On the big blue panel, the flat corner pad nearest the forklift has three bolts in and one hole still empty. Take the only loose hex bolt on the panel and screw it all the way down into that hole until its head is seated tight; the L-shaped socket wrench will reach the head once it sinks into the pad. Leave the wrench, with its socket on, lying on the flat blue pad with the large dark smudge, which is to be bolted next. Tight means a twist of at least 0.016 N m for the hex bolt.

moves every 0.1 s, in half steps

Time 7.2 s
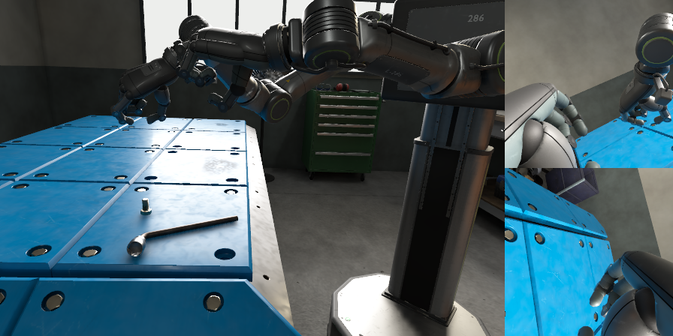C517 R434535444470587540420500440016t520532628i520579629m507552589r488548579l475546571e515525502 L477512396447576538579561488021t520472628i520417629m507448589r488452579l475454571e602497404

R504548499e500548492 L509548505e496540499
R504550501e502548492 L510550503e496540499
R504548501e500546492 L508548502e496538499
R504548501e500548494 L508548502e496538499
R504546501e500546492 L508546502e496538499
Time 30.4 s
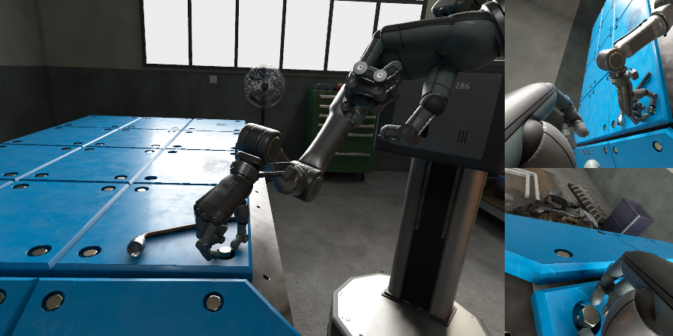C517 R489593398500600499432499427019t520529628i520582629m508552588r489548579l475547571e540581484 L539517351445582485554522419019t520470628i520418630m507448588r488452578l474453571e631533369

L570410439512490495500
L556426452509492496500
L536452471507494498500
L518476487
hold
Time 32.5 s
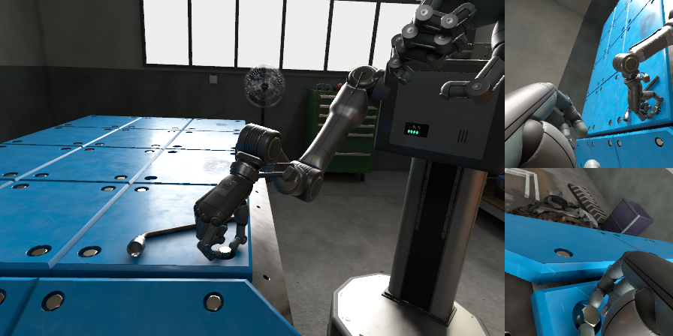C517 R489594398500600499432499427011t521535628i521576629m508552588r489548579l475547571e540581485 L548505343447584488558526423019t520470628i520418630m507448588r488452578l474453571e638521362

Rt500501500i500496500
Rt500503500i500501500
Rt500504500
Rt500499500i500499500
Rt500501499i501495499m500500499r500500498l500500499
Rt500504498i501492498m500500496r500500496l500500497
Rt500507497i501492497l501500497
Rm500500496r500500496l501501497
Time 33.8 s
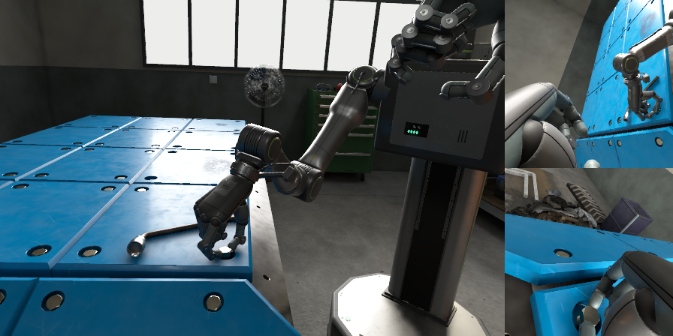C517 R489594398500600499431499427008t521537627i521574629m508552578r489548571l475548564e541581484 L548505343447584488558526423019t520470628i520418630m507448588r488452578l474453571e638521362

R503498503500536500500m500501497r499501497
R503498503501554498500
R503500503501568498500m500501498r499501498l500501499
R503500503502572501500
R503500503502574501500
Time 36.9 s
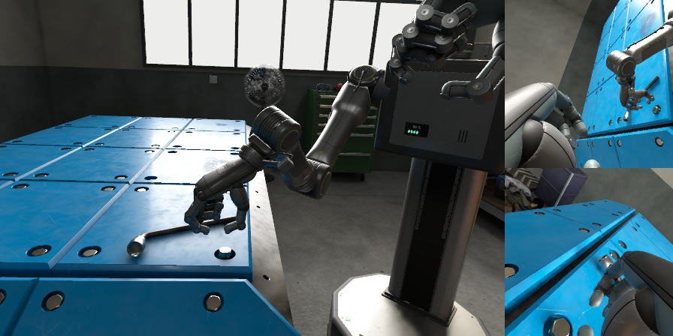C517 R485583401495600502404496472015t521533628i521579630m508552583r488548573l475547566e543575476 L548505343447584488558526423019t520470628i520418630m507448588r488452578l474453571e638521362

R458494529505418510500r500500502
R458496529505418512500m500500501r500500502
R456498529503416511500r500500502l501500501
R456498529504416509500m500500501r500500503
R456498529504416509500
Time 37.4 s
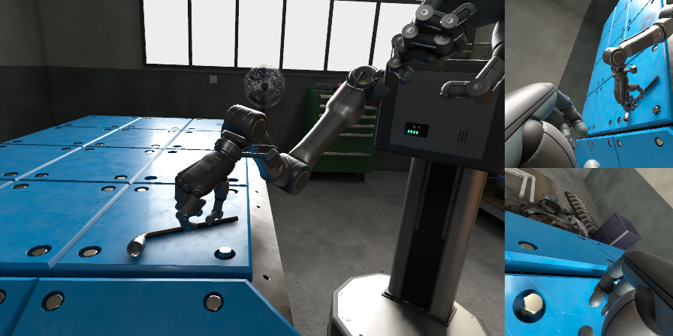C517 R474583407485599501444492418015t520533628i521579630m508552588r488548577l475546571e529577492 L548505343447584488558526423019t520470628i520418630m507448588r488452578l474453571e638521362

R458498529504418509500
R458500529504418509500
R458498531504418509500
R458500531505416510500
R458500529505416510500
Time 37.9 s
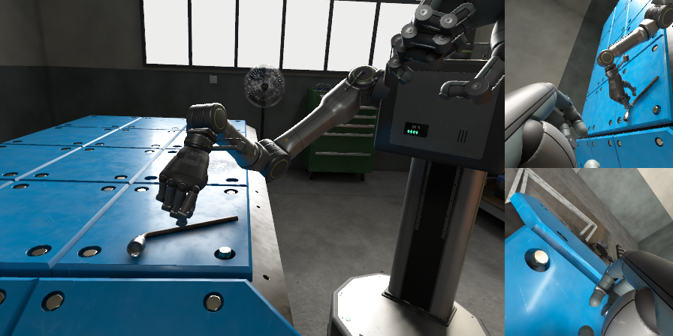C517 R466583412479598494496493400015t520533628i521579630m508552588r488548578l475546571e515569504 L547505343447584488558526423019t520470628i520418630m507448588r488452578l474453571e638521362

R459508526504422507500
R464518523502432507500
R476530518503452505500
R486538513501472504500
R496540505
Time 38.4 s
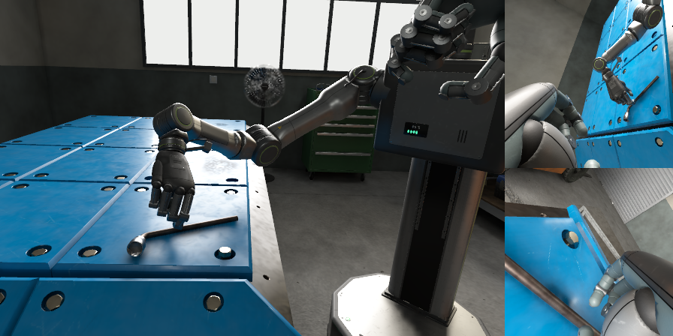C517 R458588417478597486546498411015t520533628i521579630m508552588r488548578l475546571e509559504 L547505343447584488559526423019t520470628i520418630m507448588r488452578l474453571e638521362

R501536502
R504530501
R504524501
R502516501
R501516502
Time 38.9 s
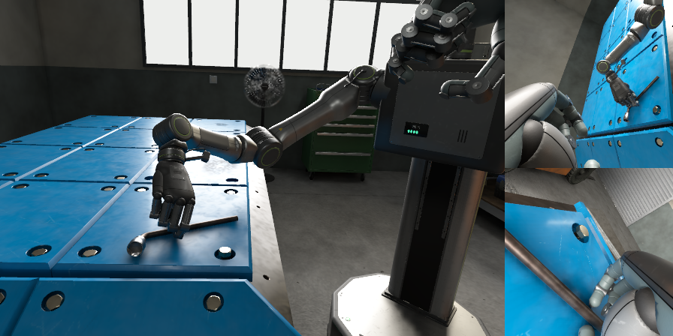C517 R458593417478596485547498412014t520533627i521578629m508552588r488548578l475546571e510560504 L548505343447584488558526423019t520470628i520418630m507448588r488452578l474453571e638521362

R501514502t501500501
Ri500501501
hold
Ri499502502
Rt501503502i500498502
Rt501504501i500497501
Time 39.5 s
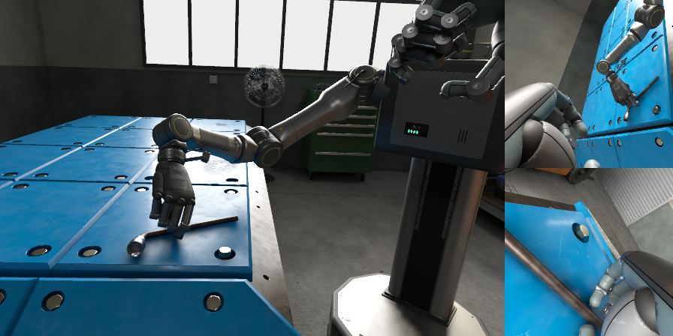C517 R458593416478596485547498412012t520535627i521578628m508552588r488548578l475546571e510560504 L548505343447584488558526423019t520470628i520418630m507448588r488452578l474453571e638521362

Ri500496501
Ri500497501
Ri500497501
Rt500501501i500497502
Rt500501501
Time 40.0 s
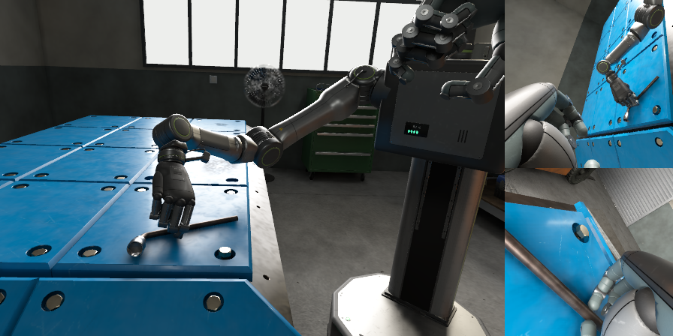C517 R458593416478596485547498412004t520539626i522571628m508552588r488548578l475546571e510560504 L548505343447584488559526423019t520470628i520418630m507448588r488452578l474453571e638521362

Rt501502501i500497502
Rt501502501i500497502
Rt501498501i500502502
Rt501507497i501494497m500500498r500500498l500500498
Rt503516493i503487493m500500496r500500496l501500497
Rt503521489i504482490
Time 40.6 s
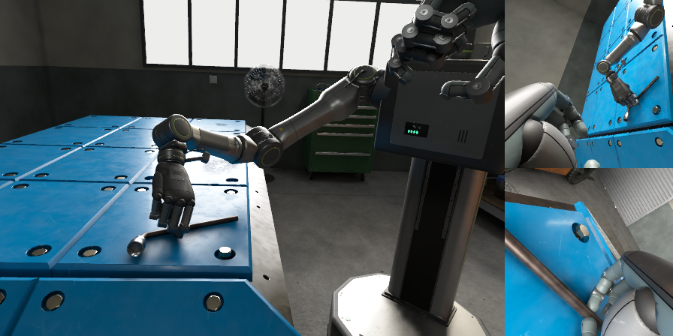C517 R457593416478596485547497412000t521542626i524568627m508552585r488548576l475546569e510560504 L548505343447584488559526423019t520470628i520418630m507448588r488452578l474453571e638521362

Rm500500496r500500497l501501497
Rt502521489i502481490m500500496r500500497l501501497
Rm500500496r500500497
Rm500500496r500501497l500500497
Rm500500496r500501497l500500497
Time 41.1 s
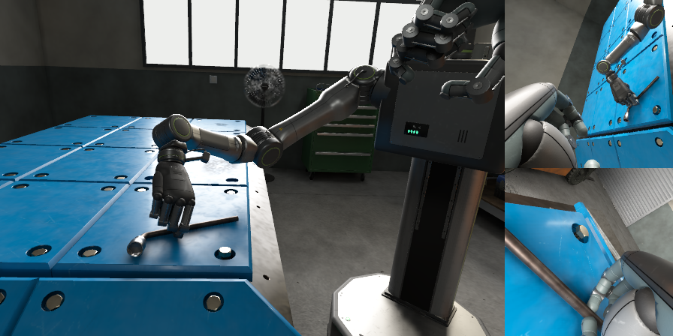C517 R458593416478596485547497412000t521543626i523568628m508552579r489548571l475547564e510560504 L548505343447584488559526423019t520470628i520418630m507448588r488452578l474453571e638521362

hold
Ri503480489m500501497r499501497l500501498
R501510504
R501508504
R501502504m500501499r500502498l500501499
R501496504
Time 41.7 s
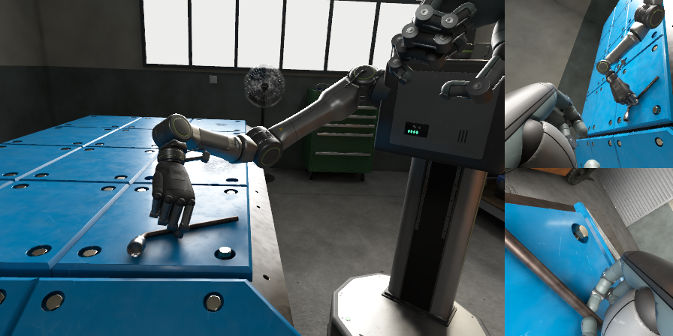C517 R458593416478596485547497412000t521543626i523568628m508553576r488549568l474548562e510560504 L548505343447584488559526423019t520470628i520418630m507448588r488452578l474453571e638521362

R501490504
R501484504
R501472504t503518490i503482489m500500499l500501499
R503458503t502514492i502486491m500500498r500501498
R506442500501504496500t503512494i502487492m500500499r500501499
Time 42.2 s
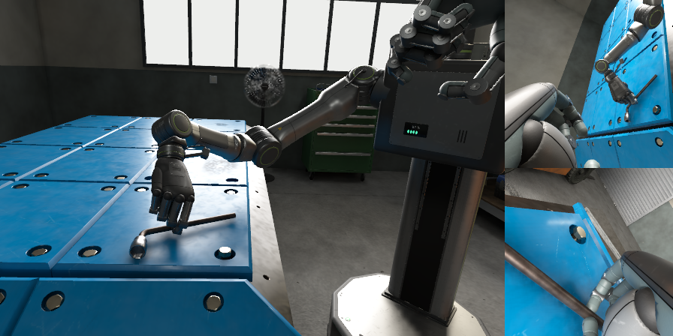C517 R457591417478597486547498412000t519543627i522568630m508554574r488551566l474550561e509559504 L547505343447584488559526423019t520470628i520418630m507448588r488452578l474453571e638521362

R514430496501512488500t504514493i503485490
R519430491501524473500t505517491i504482487
R529440487501538461500t505519490i504480486m500500501
R532452484504546451500t506520489i505479485
R536458483505550445500
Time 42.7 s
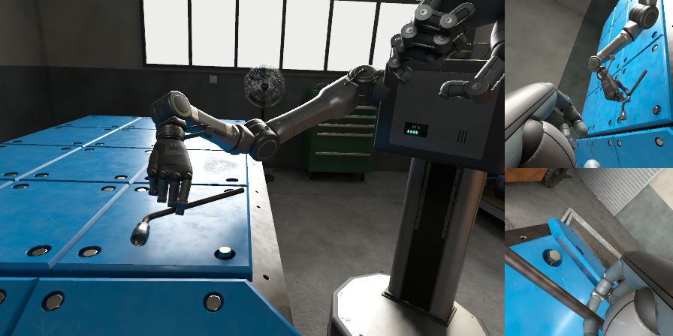C517 R462578415496599490528492404000t519543626i522568630m508554574r488552566l474550560e507554502 L547505343447584488559526423019t520470628i520418630m507448588r488452578l474453571e638521362

R535460481506552443500
R535462479506552443500
R531462478506552443500
R531462478506550443500
R528460477507550442500
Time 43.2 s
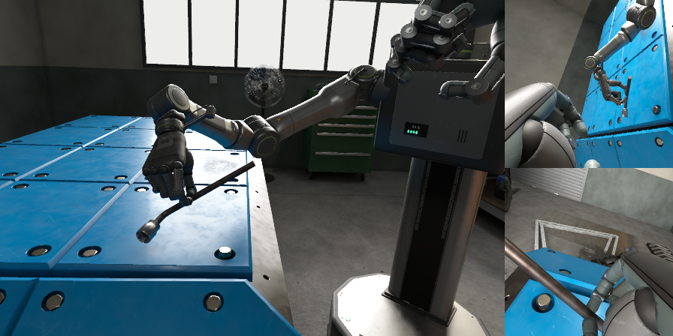C517 R470571410534593490487494401000t519543627i522568630m508554575r488552566l474550560e507551500 L547505343447584488559526423019t520470628i520418630m507448588r488452578l474453571e638521362

R526458476509550442500
R524456476510548443500
R522456475510548443500
R520458475511548441500
R516462473513548441500
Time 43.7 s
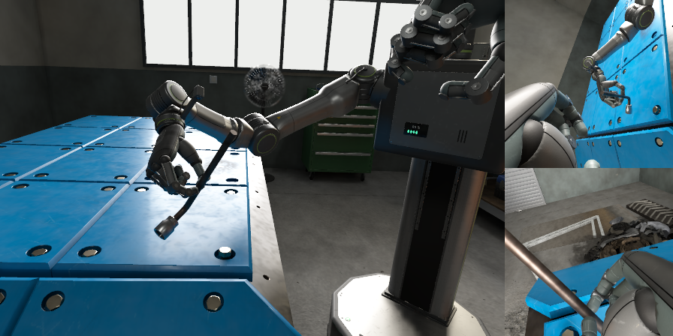C517 R476563405563575480457512411000t520543627i522568630m508554575r488552566l474550560e507549499 L547505343447584488559526423019t520470628i520418630m507448588r488452578l474453571e638521362

R514466475513546439500
R510470474515546440500
R507476475515546440500
R507480475515544440500
R505486476517544440500
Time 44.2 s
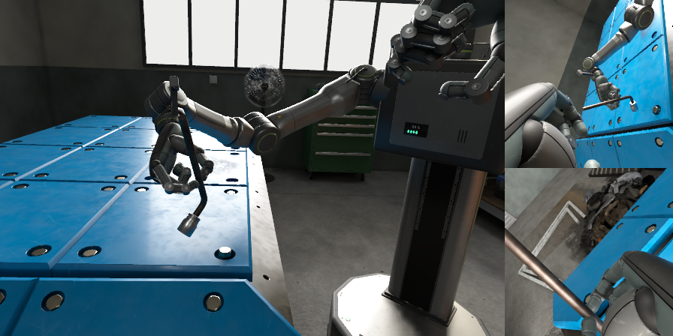C517 R479555397581542459442548434000t521543627i522568630m508554575r488552566l474550560e507548497 L547505343447584488559526423019t520470628i520418630m507448588r488452578l474453571e638521362

R503492476517542440500
R498500477520542439500
R498508479520542439500
R495518480520542439500
R495528480519540441500
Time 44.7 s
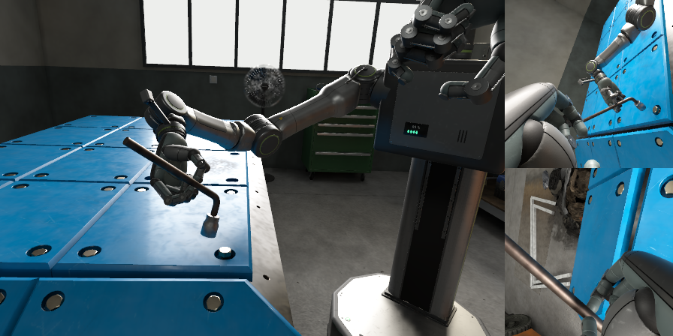C517 R478555391577512437455580460000t521543627i522568629m508554575r488552566l474550560e508550496 L547505343447584488559526423019t520470628i520418630m507448588r488452578l474453571e638521362

R497534482518534447500t503519489i505479484
R498532487515528456500
R500522492510518472500
R501510498506510485500
hold
